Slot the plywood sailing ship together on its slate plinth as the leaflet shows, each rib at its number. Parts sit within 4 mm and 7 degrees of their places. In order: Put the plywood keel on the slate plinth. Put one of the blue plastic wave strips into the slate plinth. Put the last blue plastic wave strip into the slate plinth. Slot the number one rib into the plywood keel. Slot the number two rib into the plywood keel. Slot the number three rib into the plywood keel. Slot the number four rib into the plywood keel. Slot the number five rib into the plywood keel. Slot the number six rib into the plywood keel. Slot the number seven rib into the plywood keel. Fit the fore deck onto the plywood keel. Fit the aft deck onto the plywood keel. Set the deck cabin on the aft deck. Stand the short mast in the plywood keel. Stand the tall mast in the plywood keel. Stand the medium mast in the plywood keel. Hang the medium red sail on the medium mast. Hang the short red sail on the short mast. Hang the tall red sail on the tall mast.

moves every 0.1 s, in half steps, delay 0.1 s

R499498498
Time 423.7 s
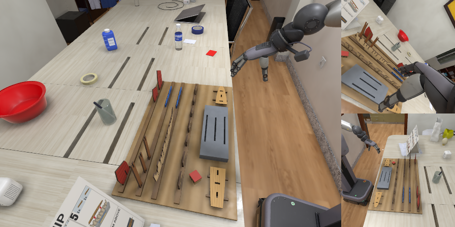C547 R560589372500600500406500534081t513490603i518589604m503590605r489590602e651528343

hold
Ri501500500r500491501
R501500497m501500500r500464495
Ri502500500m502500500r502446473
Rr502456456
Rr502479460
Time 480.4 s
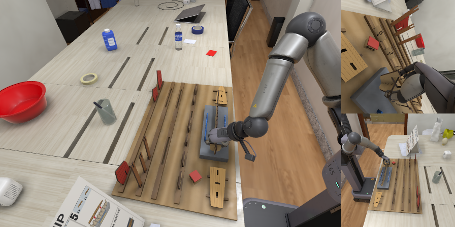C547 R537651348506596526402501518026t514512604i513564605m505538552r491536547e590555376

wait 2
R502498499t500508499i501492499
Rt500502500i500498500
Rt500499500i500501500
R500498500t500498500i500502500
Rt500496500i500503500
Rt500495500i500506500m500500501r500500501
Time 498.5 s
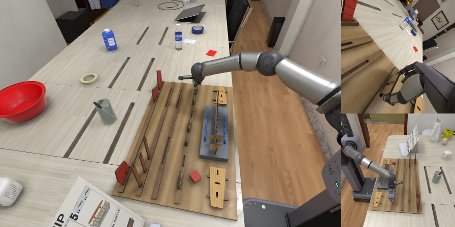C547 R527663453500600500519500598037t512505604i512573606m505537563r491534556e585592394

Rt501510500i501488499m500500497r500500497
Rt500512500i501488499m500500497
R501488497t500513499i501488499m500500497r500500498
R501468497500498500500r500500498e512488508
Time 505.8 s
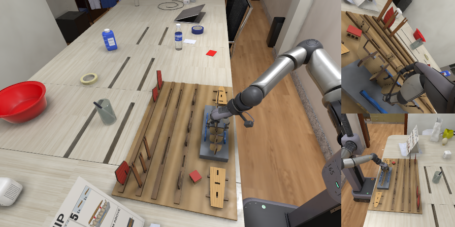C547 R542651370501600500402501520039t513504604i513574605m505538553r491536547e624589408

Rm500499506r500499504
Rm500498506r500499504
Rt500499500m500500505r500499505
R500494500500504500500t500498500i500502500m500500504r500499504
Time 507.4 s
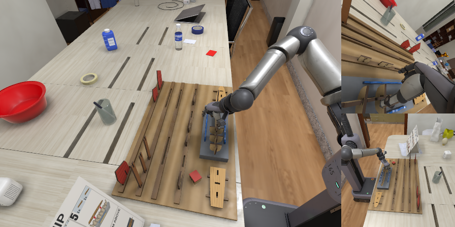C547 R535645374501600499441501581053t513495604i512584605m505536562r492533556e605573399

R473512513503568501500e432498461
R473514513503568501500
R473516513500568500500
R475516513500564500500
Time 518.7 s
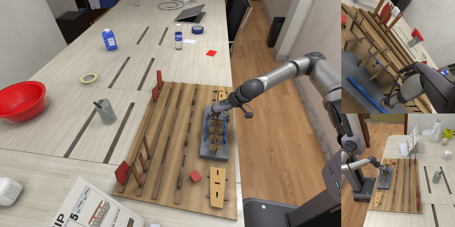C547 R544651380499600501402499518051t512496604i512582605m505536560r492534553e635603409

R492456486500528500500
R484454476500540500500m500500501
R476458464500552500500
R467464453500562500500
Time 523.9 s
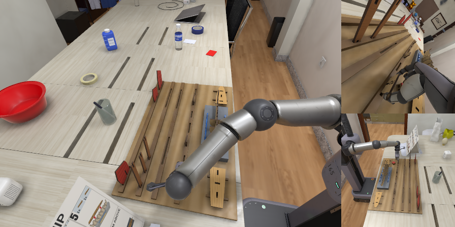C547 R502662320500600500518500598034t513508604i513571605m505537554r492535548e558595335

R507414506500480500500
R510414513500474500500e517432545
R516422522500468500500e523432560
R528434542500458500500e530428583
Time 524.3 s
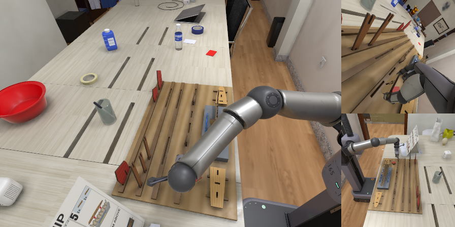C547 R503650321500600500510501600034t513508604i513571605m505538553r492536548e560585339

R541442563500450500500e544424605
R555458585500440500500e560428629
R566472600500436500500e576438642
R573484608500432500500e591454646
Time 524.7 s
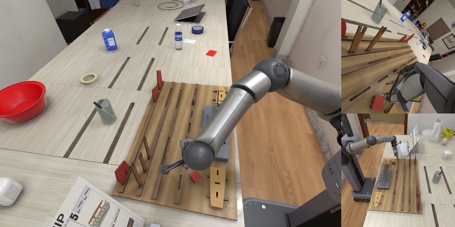C547 R508641330499600500483500599034t513508604i513571605m505538553r492536548e566573355

R576490609499430498500e606470646
R578494608501430497500e620488643
R578494608501430497500e636508638
R577494607500430500500e650532632
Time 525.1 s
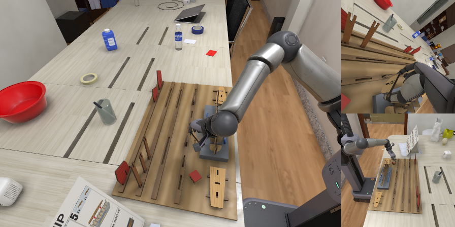C547 R519638349500600499447500585034t513508604i513571605m505538553r492536548e582567379

R575492607500430500500e667558625
R575492607500430500500
R572494604502432499500
R566496596502438499500t502512499m500500499r500501499
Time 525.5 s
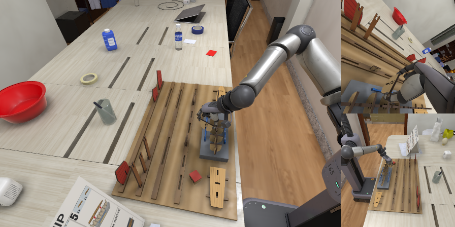C547 R531637367500600499418500558034t513508604i513571605m505538553r492536548e608574401

R558498586500446500500
R552500578500456500500
R547502571500464500500
R538508554502476499500
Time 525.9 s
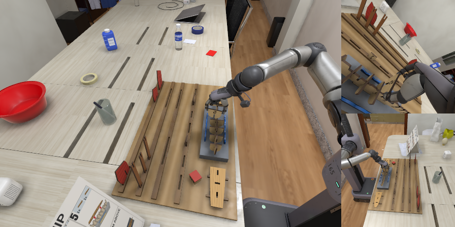C547 R541636383500600499404500529034t514508604i513571605m505538552r492537547e632596409

R526510537502486499500
R514508518
hold
R501502502
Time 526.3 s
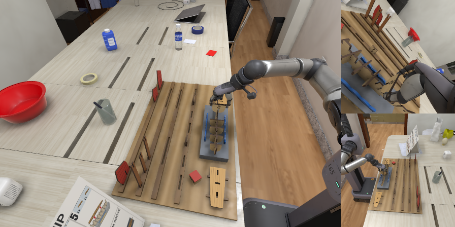C547 R546638390500600500402500519034t514508604i513571605m505537552r492537547e639610408

hold
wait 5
R498498496
hold
hold
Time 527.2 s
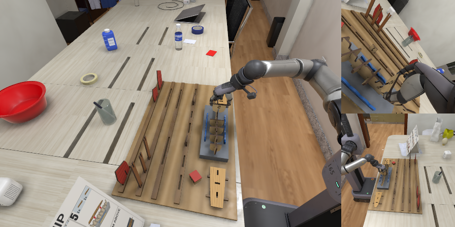C547 R546638391500600500402500519034t514508604i513571605m505537552r492537547e640610408

Rt499512499
hold
hold
R498500501500498500500
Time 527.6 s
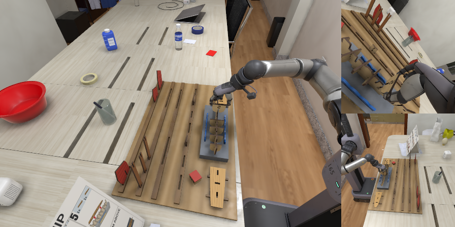C547 R546638390500600500402500519034t514508604i513572605m505537552r492537547e640610408

R498500501500496500500
R499502503500494500500
R498506501
R500510500
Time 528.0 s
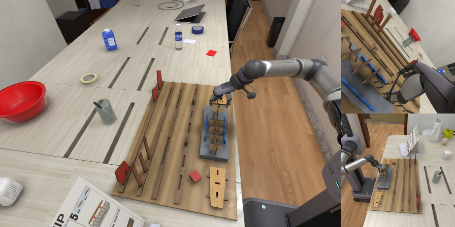C547 R546638391500600500401500517034t513508604i513572605m505537552r492537547e640610408

R499514498
R499516498
R499516498
R501514497
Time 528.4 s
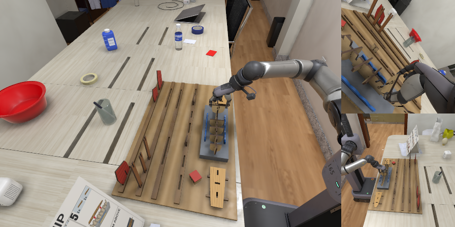C547 R546640391500600500401500516034t513508604i513572605m505537552r492537547e640611408

R501514497
R499514498
R499514498
R499514498t501511499
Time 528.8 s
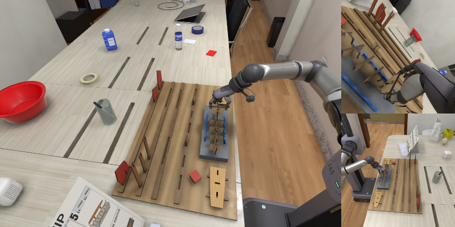C547 R546643391500600500401500516034t513508604i513572605m505537552r492537547e641612407

R499514498
R499514498
R499514498
R499514498
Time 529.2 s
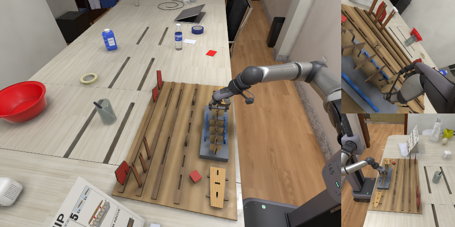C547 R546645391500600500401500516034t513508604i513571605m505537552r492537547e641612407

R499514498
R499514498
R499514498
R501514497
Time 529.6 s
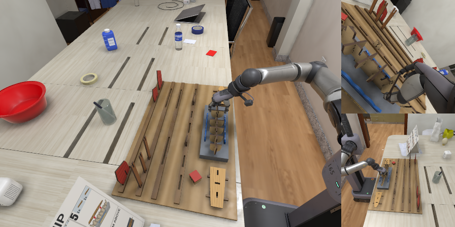C547 R546648391500600500401500516034t513508604i513571605m505537552r492537547e641612407

R501514497
R501512497
R499510498
hold
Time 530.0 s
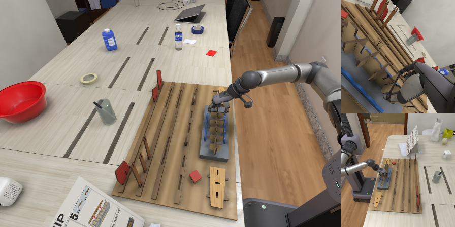C547 R546650391500600500401500516034t513508604i513571605m505537552r492537547e641613407

R499504498
hold
hold
hold
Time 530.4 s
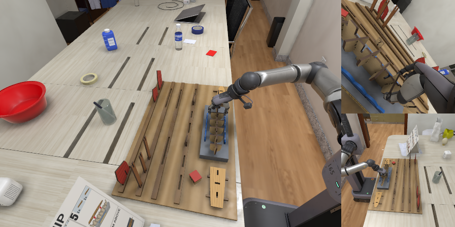C547 R546651391500600500401500516034t513508604i513571605m505537552r492537547e641613407

R499496498i500490500
Rt501505500i500496500
Rt500499500i500501500
Rt500498500i501501500
Rt500497500i501502500
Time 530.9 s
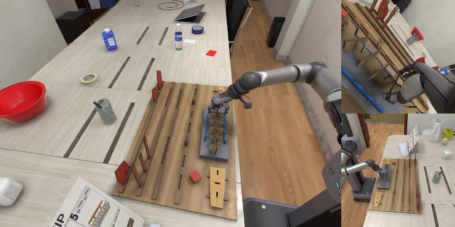C547 R546651391500600500401500516036t514507604i513573605m505537552r492537547e641613407

Rt500496500i500504500
Rt500492500i500508500m500499503r500499503
Rt499493500i499506500m500499506r500499504
Rm500499507r500499504
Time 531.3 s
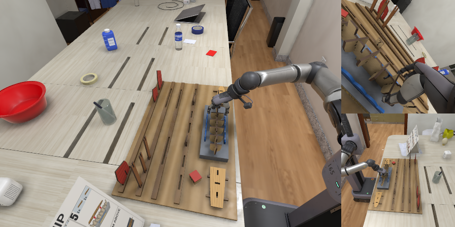C547 R546651391500600500401500516044t514501605i513579605m505537554r492536548e641613407

Rm500500505r500499505
R500492500500504500500t500503500i500498500m500500505r500498505
R498482501500510500500t500508501i500493501m500500502r500499503
R497474503500520500500t500502500i500499500m500500502r500499502
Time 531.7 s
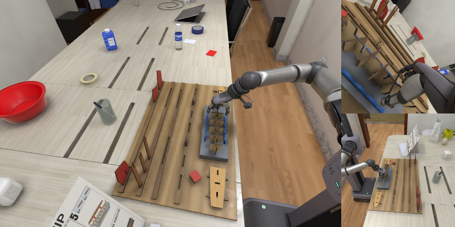C547 R546651391500600500401500517046t513499604i512580605m505536561r492534554e641613407

R494470507500530500500t500505500i500495500m500501500
R492470512500542500500t500499500i500500499m500500501r500500501
R487474521500554500500t500503500i500498500
R483478527500562500500t500499500i500501500
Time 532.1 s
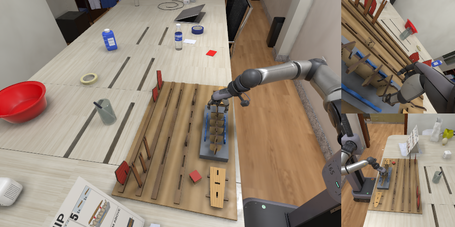C547 R545646393500600499406500534040t513503605i512575605m505536562r492534555e639610408

R480486534502566499500i500501500
R478492535502568499500
R477498538502568499500
R477502538500568500500
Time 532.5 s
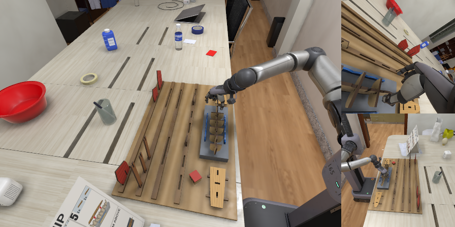C547 R542644398501600499425501566041t513503605i512576605m505536562r492534555e632598409

R477506538501568502500
R476510536501568502500
R478512535503568501500
R478512535502570499500
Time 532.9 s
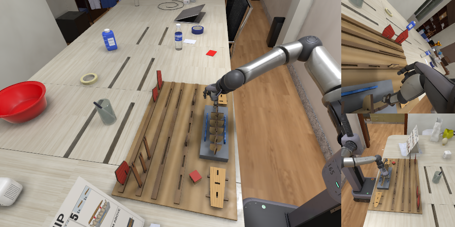C547 R538646405500600499455501589041t513503605i512576605m505536562r492534555e621586407

R478514535502570499500
R479514533500566500500
R480514530500562500500
R480512530501554502500e441502479
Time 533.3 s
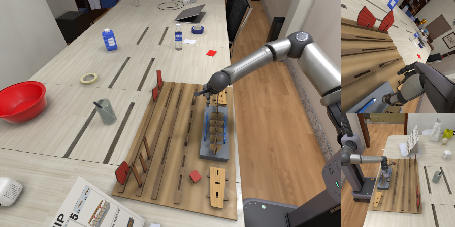C547 R535648411501600499492501600041t513503605i512576605m505536562r492534555e608580403

R481514532502544499500
R476520542502532499500
R466528560
R460536571
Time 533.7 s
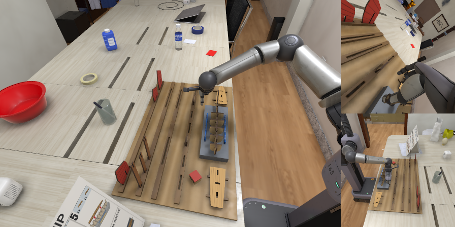C547 R531651417501600500517500599041t513503605i512576605m505536562r492534555e599580399

R457538574501502502500
R465534562
R475528543
R486520523
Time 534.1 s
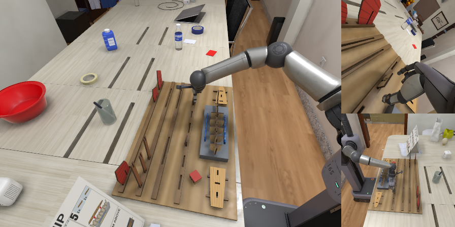C547 R524657428501600499519501598041t513503605i512576605m505536562r492534555e591585396

hold
R499504503
hold
hold
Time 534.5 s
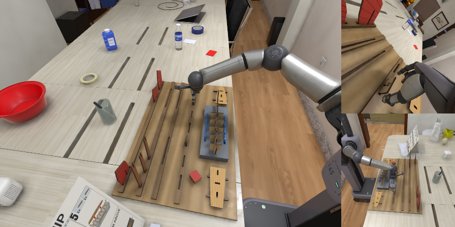C547 R523660430500600500519500598041t513503605i512576605m505536562r492534555e588587395

hold
hold
hold
R502496499
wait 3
R503510497t500507500i500491500
R502520495t500510500i500488500
R502522495t500510500i500490500
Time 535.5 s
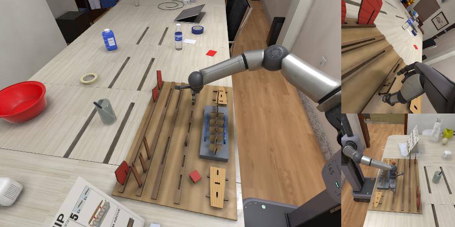C547 R523660431500600500519500598036t513506605i512572605m505536562r492534555e589587395

Rt500503500i501497500m500500499
Rt500506499i501494499m500500498r500500498
Rt500509499i501490499m500500497
Rm500500497r500500497
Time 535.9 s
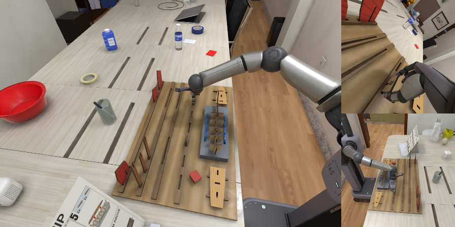C547 R523663430500600500519500598028t513511604i513566605m505536561r492534554e588588395

Rt501512499i501488499m500500497
Rm500500497r500500498
Rt501513498r500500498
Rm500500497r500500498
hold
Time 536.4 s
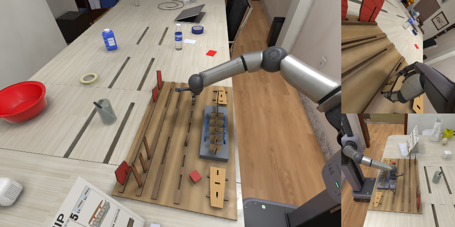C547 R523663430500600500519500598027t513511605i513566606m505536557r492534551e588588395

R501488497i501488498m500500497r500500498
R501468497500498500500e514492507
R503454497501494502500
R505448496500486500500t501512499m500501499r500501498
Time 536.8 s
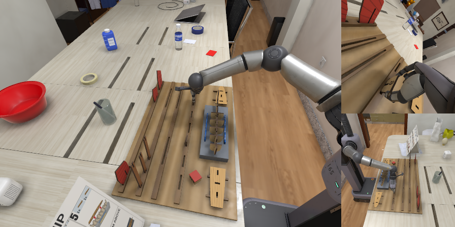C547 R523660430500600500518500598027t513511604i513566605m505536554r492534549e588588395

R507450495500476500500
R509450490500462500500
R514448486500450500500
R521444478500440500500r500501499
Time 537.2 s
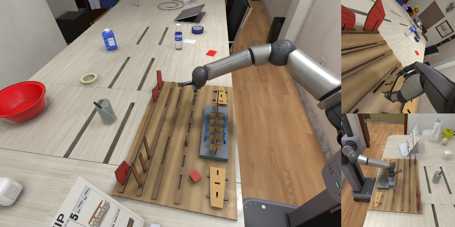C547 R524652429500600500503500600028t513511605i513566605m505537553r492535547e594584398

R529444471500434500500
R534450462500430500500e607514538
R540458455498428501500e608530535
R543464452498428501500e608546531
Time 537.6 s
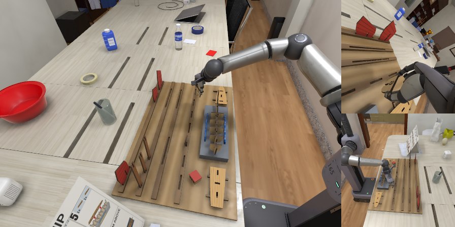C547 R529644425500600500467500594028t513511605i513566605m505537553r492536547e609582404

R544470449500428500500e603558524
R542476446500426500500
R542480444500426500500
R542482444500426500500
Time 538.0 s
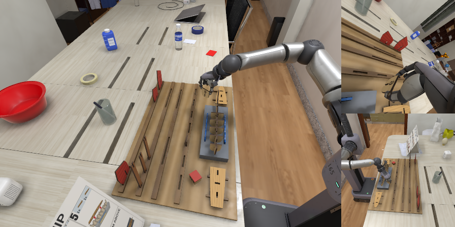C547 R536639417500600499432501573028t513511605i513566605m505537553r492536547e626590408

R542486444500428500500
R540490444500432500500
R537492448500440500500e539564490
R533494454500450500500e535548490
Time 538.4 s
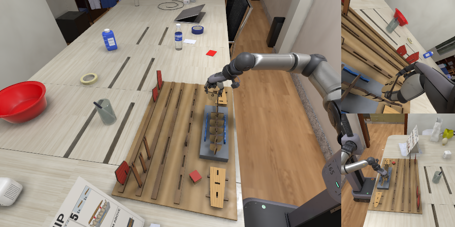C547 R543637408500600499409501541028t513511605i513566605m505537553r492536547e637605409

R527498461500462500500t502513498e527532491
R523502467500474500500
R516504476500484500500
R509502485
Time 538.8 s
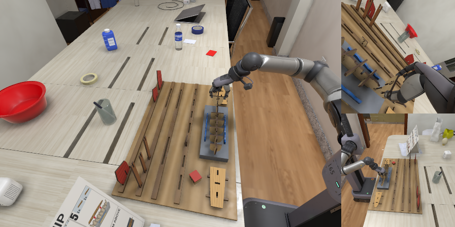C547 R547637402500600500402500521028t514511604i513566605m505537553r492536547e642612407

hold
hold
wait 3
R499500498
hold
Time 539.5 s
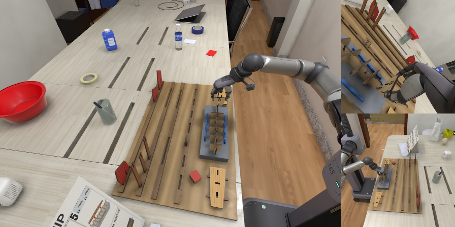C547 R548638401500600499402500518028t514511604i513566605m505537553r492536547e643613407

hold
R499502498503500501500
R499504498504498505500
R499508498505498507500t500512499
R500512500
R500514500
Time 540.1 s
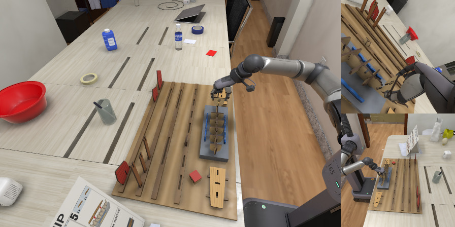C547 R548638401498600501402498518028t514511604i513566605m505537553r492536547e643614406

R499514498
R499514498
R499514498
R499514498
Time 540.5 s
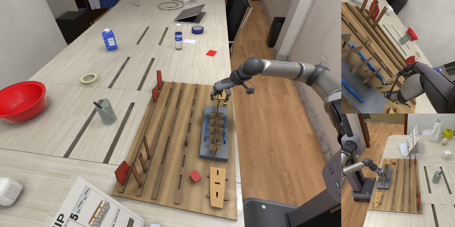C547 R548641401497600502402497517028t514511605i513566605m505537553r492536547e644616406

R499514498
R499514498
R501514497
R499514498
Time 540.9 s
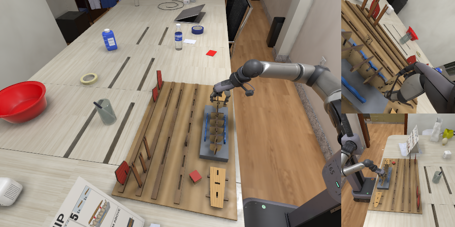C547 R548643401497600502402497517028t514511605i513566605m505537553r492536547e645616406

R499514498
R499514498
R499512498
R501508497
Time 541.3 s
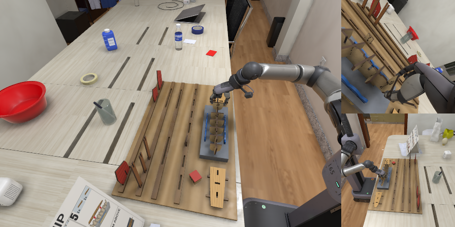C547 R548646401497600502402497517028t514511605i513566605m505537553r492536547e645617405

hold
hold
hold
R499500498
